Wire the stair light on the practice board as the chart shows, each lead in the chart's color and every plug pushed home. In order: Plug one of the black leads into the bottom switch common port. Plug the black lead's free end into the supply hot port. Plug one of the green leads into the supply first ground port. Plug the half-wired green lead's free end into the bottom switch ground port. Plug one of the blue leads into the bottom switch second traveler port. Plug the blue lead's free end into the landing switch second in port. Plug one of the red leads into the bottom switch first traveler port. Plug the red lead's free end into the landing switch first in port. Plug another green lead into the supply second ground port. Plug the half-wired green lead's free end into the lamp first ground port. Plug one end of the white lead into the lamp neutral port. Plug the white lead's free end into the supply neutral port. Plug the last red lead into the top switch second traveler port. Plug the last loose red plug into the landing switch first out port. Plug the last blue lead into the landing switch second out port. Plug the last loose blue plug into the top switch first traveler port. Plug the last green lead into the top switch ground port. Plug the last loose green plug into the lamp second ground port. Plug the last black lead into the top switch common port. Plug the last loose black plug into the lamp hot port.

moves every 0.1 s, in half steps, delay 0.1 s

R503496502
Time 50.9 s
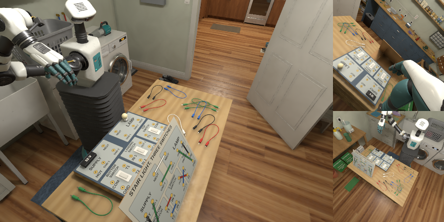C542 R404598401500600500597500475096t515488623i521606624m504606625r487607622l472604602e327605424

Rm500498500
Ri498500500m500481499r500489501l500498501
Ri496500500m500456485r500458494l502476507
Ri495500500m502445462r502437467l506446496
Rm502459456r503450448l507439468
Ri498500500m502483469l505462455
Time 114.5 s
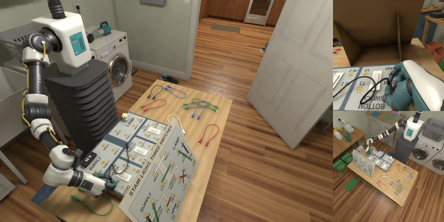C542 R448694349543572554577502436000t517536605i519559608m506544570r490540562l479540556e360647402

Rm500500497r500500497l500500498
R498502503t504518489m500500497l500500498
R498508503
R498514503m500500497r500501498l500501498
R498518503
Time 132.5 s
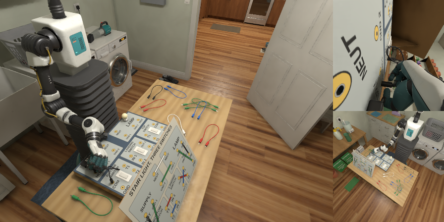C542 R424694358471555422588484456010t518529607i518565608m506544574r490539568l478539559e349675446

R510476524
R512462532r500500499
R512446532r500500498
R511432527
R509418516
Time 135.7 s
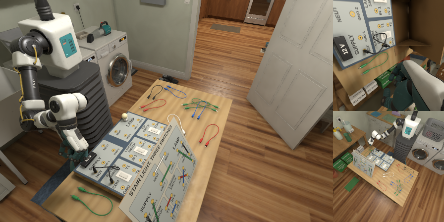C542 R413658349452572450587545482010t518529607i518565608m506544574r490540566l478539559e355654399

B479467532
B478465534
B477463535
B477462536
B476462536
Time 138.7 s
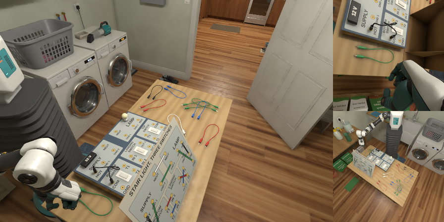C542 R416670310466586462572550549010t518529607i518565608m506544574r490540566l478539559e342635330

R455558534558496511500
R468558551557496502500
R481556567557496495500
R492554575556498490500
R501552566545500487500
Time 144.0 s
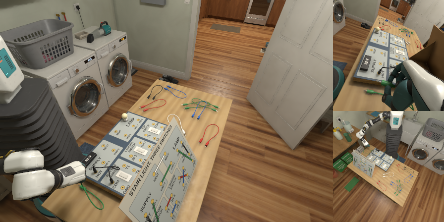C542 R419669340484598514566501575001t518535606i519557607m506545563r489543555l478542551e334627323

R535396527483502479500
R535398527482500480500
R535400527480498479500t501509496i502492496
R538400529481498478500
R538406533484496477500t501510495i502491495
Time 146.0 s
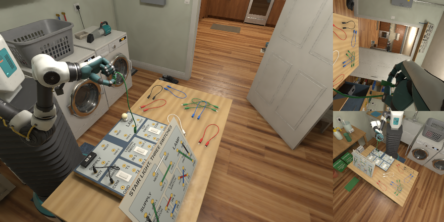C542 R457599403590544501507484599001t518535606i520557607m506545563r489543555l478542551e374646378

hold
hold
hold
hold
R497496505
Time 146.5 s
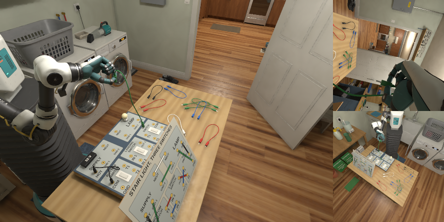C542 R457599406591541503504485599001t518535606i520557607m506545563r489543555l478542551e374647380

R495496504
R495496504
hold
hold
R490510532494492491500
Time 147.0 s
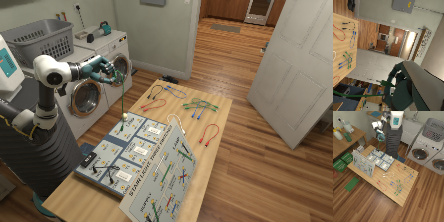C542 R457599406591541503504485599001t518535606i520557607m506545563r489543555l478542551e374647380

R481526562488484482500
R474536570486484481500
R474540560487486487500
R474546545489490495500
R475550529491494499500
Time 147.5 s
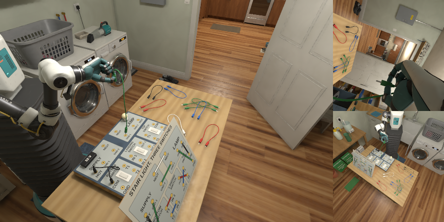C542 R452606419595531510491494599001t518535606i520557607m506545563r489543555l478542551e368655393

R475548512493498503500t502508496
R477542499497504505500
R479532485498508506500
R479530474498512506500
R481526460499514504500
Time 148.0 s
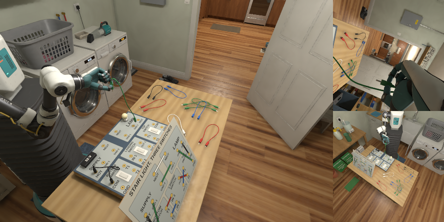C542 R447619420594534508492499600001t520535606i520557607m506545563r489543555l478542551e359663398

R482526452499518504500
R481528443501520506500
R479532439501520506500
R479536435501520506500
R478540429501522506500
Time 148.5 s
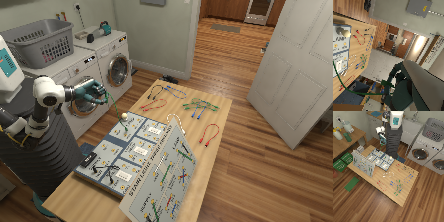C542 R442628406592538493508499600001t520535606i520557607m506545563r489543555l478542551e348668384

R481548429500522507500
R482554434498522506500
R485562441499520504500
R485568448499518504500
R486576454499516504500
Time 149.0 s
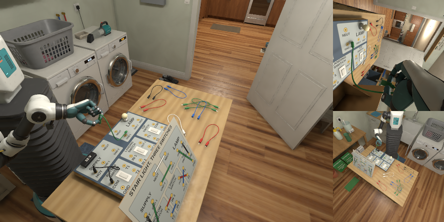C542 R437642386587543476528499596001t520535606i520557607m506545563r489543555l478542551e330667361

R488580460501514503500
R490582469501512503500
R491580477499510502500
R492574483499508502500
R493566488499506502500
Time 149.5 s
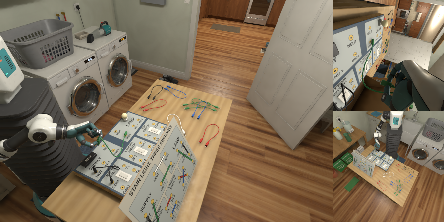C542 R434664375582546466539500592001t520535606i520557607m506545563r489543555l478542551e314667356

R496558492499504502500
R496552495
R498540496
R499532502
R501520503
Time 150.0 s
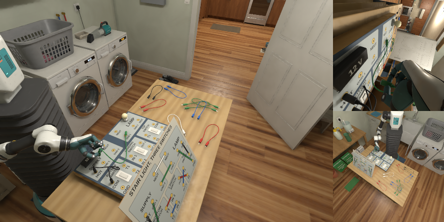C542 R433680372580547463542501591001t520535606i520557607m506545563r489543555l478542551e308669361

R501510503
R501504503
hold
hold
R501496503
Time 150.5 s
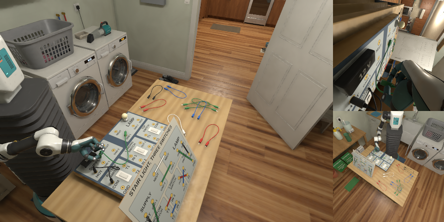C542 R433683372580547463542501591001t520535606i520557607m506545563r489543555l478542551e308670362

hold
hold
R502498501
R504498501
hold
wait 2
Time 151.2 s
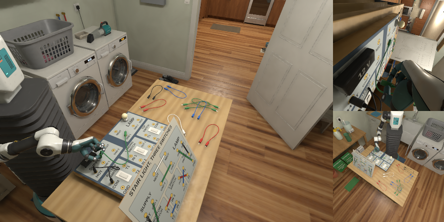C542 R433683372580547463542500591001t520535606i520557607m506545563r489543555l478542551e308670362

R503516499508502496500
R508532496516502491500
R505532496513502495500t501509496i501491494
R503518499504500498500i501491495
R501508503
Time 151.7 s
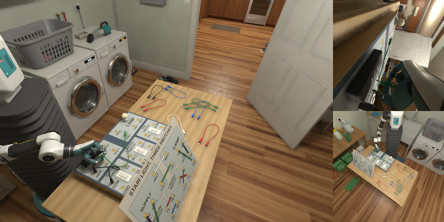C542 R434688371581547466543492590001t520535606i520557607m506545563r489543555l478542551e307670362

hold
R501498503i500491495
hold
hold
hold
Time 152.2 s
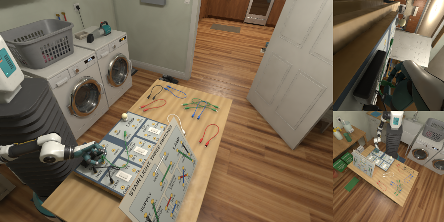C542 R435690371582547466542492590001t520535606i520557607m506545563r489543555l478542551e307670363

R500498500
R500500500t501507497i501493496
R499502502
R501504503t500507497
R501506503
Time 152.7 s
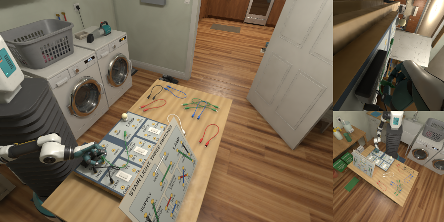C542 R435690371582547466542492590001t520535606i519557607m506545563r489543555l478542551e307670363

R501504503
R498502503502500504500i500494497
R495500504503500509500t501506498
R497500505504500512500t501507497i501493496
R497500505505500511500t501506498i501494497
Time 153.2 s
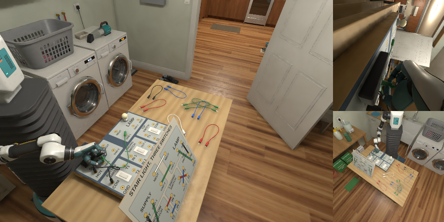C542 R434691371580550466543492590001t519535606i518557607m506545563r489543555l478542551e307670362

Rt501507497i501493496
Rt501509496i501492496
Rt502510495i502491495
Rt502512494i502490494
R501500503t502515492i503487492l501499500
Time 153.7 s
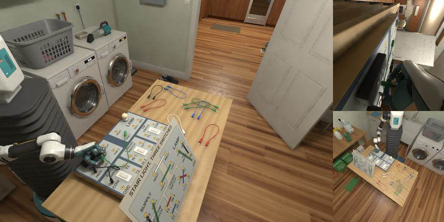C542 R433692372578554468543492590001t519535607i519557607m506545563r489543555l478542551e308670362

R501506503t503520488i504483488r500500501
R501510503i504482488
R501514503t503520488
R501516503r500501500
R499518502
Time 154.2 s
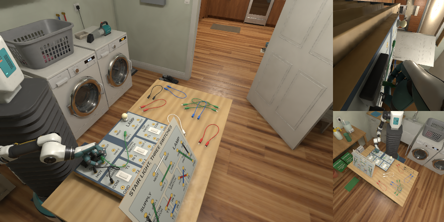C542 R433693372578554468543492590001t519535606i519557607m506545563r490543556l478542551e308670362

R499520502501500503500
R500524500
R500526500
R500522500
hold
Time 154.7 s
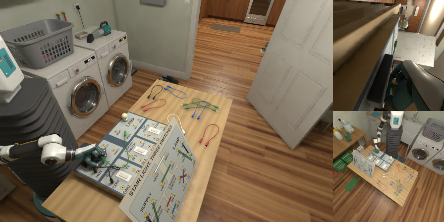C542 R433695372578554468543492590001t517536606i518557607m506545563r490543556l478542551e308670363

Rt504520488
hold
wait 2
R500506500
R500498500
R500494500
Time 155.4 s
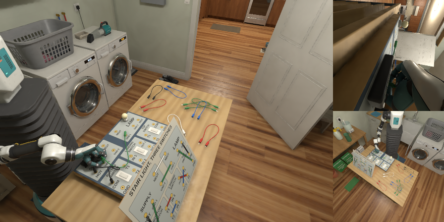C542 R433695372578554468543492590000t516536606i518558608m506545563r490543556l478542551e308670363

R500494500
R500494500
hold
hold
Rt502510494i502490494
Rt499500500i500499500
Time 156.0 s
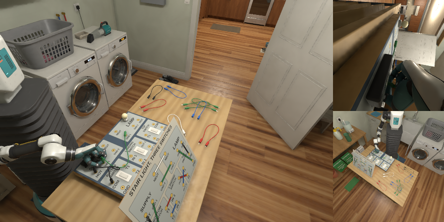C542 R433695372577555468543492590000t517536606i518558608m506545563r490543556l478542551e308670362

Rt500498500i500502500
Rt500496500i500504500
Rt500494500i499506499m500499503r500499502l500499501
Rt501495501m500499506r500498506l500498505
Rr500499504l500499504
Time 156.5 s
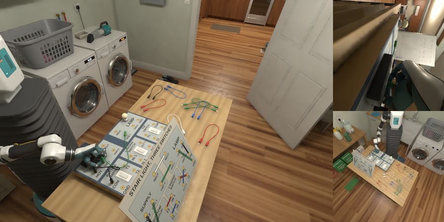C542 R433695371577555468543492590006t517532606i518562608m506545564r490543557l478541551e308670362

Rt501499500m500500506r500497504
Ri500500501m500499505r500498504l501499504
R501496503m500499505l501499504
Ri500499500l501499504
Rr500501502
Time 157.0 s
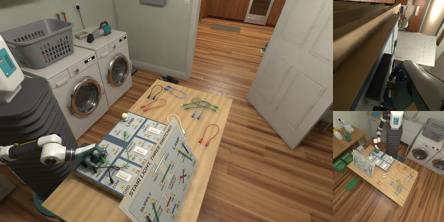C542 R433695371577554468543492590010t518530606i517565608m506543573r490539564l479539558e308670362

R497494505
R487488508
R477476513
R468460515
R471442514
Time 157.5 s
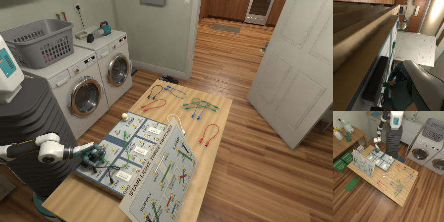C542 R431692373577554468543492590009t518530606i518565608m506543574r490540566l479539560e305669362

R477426513500502500500
R488414511507506500500
R497406512516510501500
R507408515527518504500
R515422517539526507500
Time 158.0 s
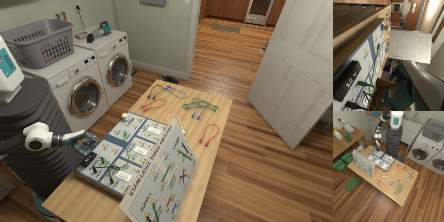C542 R425672375576556468546487588009t518530606i518565608m506543574r490540566l479539560e304665354

R518446520547528513500
R519468522549528517500
R519492525549526521500
R522510532549522524500
R524524536548520528500
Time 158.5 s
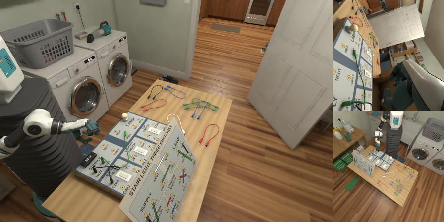C542 R429661380560577479569464563009t518530606i518565608m506543574r490540566l479539560e316670362

R527532542547518530500
R528538551546514532500
R530540559544512535500
R532540566544512538500
R536538571543512539500
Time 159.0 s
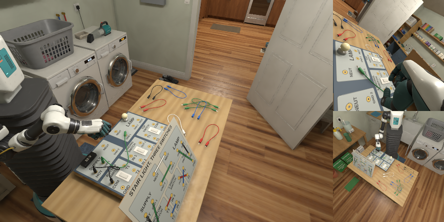C542 R435671394533594509587466535009t518530606i518565608m506543574r490540566l479539560e329673377

R539536570539514539500
R541532567535516541500
R538532555528516536500
R530536538520514528500
R519540522512510518500
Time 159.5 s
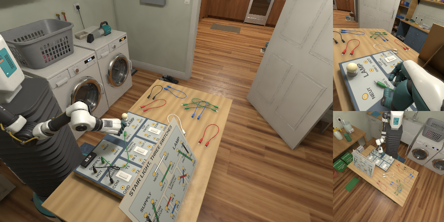C542 R444682412501592540599493514009t518530606i518565608m506543574r490540566l479539560e346670393

R506534509505506506500
R498524503
hold
hold
hold
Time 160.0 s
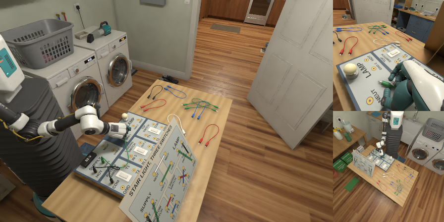C542 R446690415496589546600500509009t518530606i518565608m506543574r490540566l479539560e347669395

hold
hold
R496498499
hold
hold
hold
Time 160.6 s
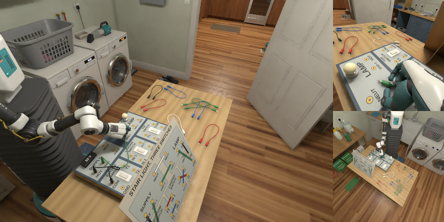C542 R446690415496589545600500509009t518530606i518565608m506543574r490540566l479539560e347669395

R511512505
R522530507499498502500
R519534508
R511528505
R502522504
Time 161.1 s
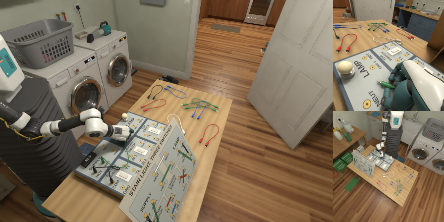C542 R450696416495589545599501510009t518530606i518565608m506543574r490540566l479539560e349668396

R498518503
R496510502
hold
R497502501
hold
Rt500505501i501496501
Rt500505500
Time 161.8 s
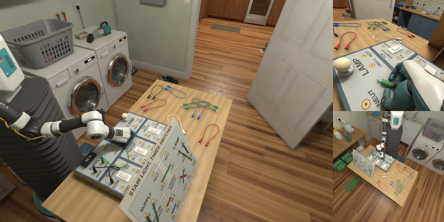C542 R450699416495589545600500510009t518529606i518564607m506543574r490540566l479539560e349668396

Ri500495500
Ri500495500
Ri500495500
Rt500501500i501495500
Rt500498500i500499499
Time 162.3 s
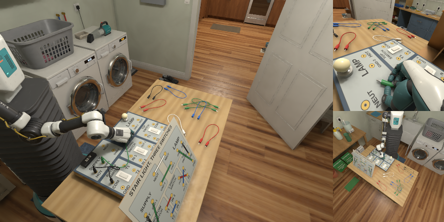C542 R451699416496589545600500510002t518534606i518560608m506543574r490540566l479539560e349668396

Rt500505497i501493496m500500498r500500498l500501499
Rt501513493i502487492m500500497r500500497l500500497
Rt502517490i503484490m500500497l501500497
Ri503485491m500500497r500500497l501500497
Rt502517491i503484491m500500497r500500497l501501497
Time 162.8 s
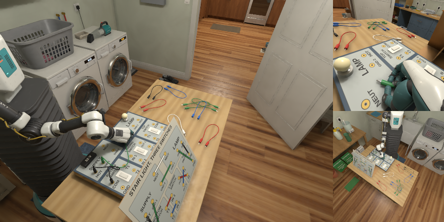C542 R450700416495589545600500510000t518535605i519557607m507543571r490540563l479539557e349668396

Rm500500497
Rt502517490m500500497r500500497l500500498
Rm500500497l500500498
hold
R498496503m500500497r500501498l500501498
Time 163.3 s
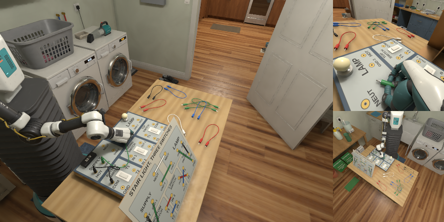C542 R450700416495589545600500510000t518536605i519557607m507543567r490540559l479540554e349668396

R498486503
R498468503t501515491i502485491m500501498r500501498
R500448500t501511494i502489494m500501498r500501498l500501499
R507440490498504503500t500507496i500493496l500501499
R520442475494510508500m500501499r499501499
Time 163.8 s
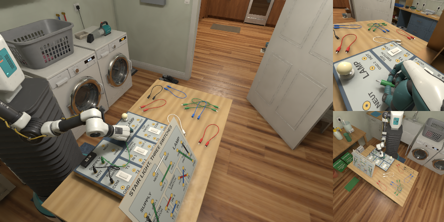C542 R450694416495589545600501510000t518536606i521557608m507544563r490541557l478541551e350668396

R537452450488520514500t501507496r499502499
R549464429481526516500
R548470412474530521500t502509496i502492496r500501500
R542468400465534522500t502511494i502490495
R528460398460534523500t502513493i502489494
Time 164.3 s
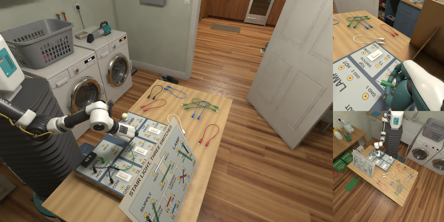C542 R460683401491593534599513490001t518535606i519557607m507545562r490543556l478542551e364659393

R515452401454532524500t502514492i502487492
R500446408451530525500t502516491i503486491
R489444417450528524500t502518489i503484490
R481442429449526525500
R475444437448524527500t502518489i503483489
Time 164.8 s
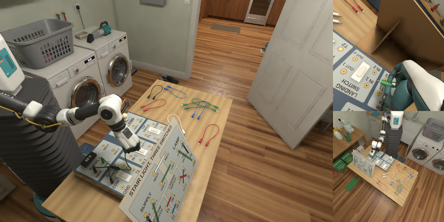C542 R464672373475597500586522454000t518536606i519557607m507545562r490543556l478542551e379643394

R475456449449520528500
R475476459449516528500
R477512470455510527500
R483546479461504524500
R488562489475498519500
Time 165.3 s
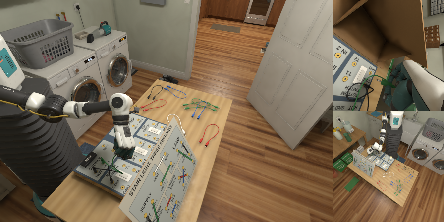C542 R457664358450580466571515432000t518536606i519557607m507545562r490543556l478542551e385633398

R492556494488496511500t502515492i503486493
R494534498t502512494i502488494
R494510501499498502500t501508496i501492496r500500499
hold
hold
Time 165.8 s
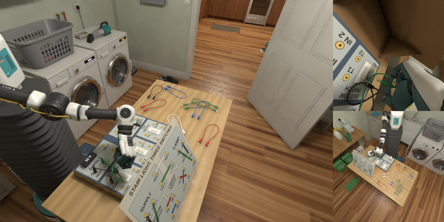C542 R456675355443570456571514431001t518535606i518557608m507545562r490543556l478542551e386631399

hold
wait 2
R495496504 B501499500
R491496506 B502497500
R489496509 B504496500
R487496508 B505495500
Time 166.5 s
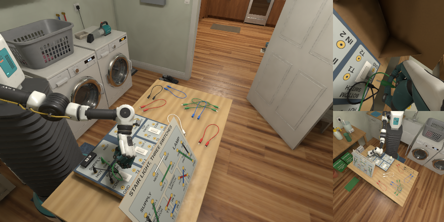C542 R455675355444570456571514431001t518535606i518557608m507545562r490543555l478542551e386633399

R485496511 B507494500
R483496515 B508493500
R480496518 B508493500
R476496520 B509492500
R475496519 B510491500
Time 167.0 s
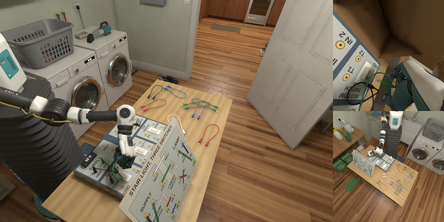C542 R456675355444570456571514431001t518535606i518557608m507545562r490543555l478542551e386639397

R475496519 B511490500
R475496519 B511490500
R475496522 B512489500
R471496524 B512489500
R473498522 B512489500
